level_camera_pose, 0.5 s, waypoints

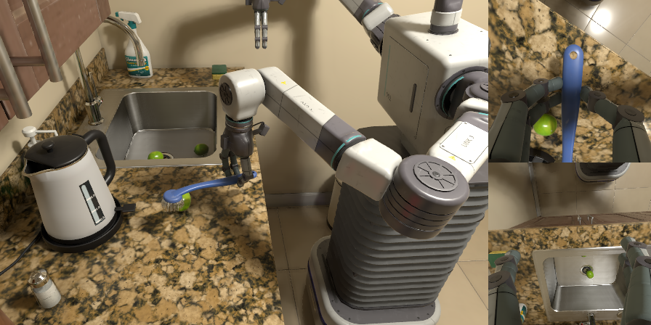R 52 368 1194, 0 100 0, 6 0 -100, 126, tips 0 -75 146, 12 74 147, -12 74 147. L -16 544 662, -4 100 3, 51 5 -86, 19, tips 0 20 145, 12 -15 146, -12 -15 146. Camera 628, 0 60 80, 100 -1 0
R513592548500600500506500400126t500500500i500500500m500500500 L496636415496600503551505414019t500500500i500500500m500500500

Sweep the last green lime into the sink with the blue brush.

L496648416497600504551505414004t500477490i500518492m500518492
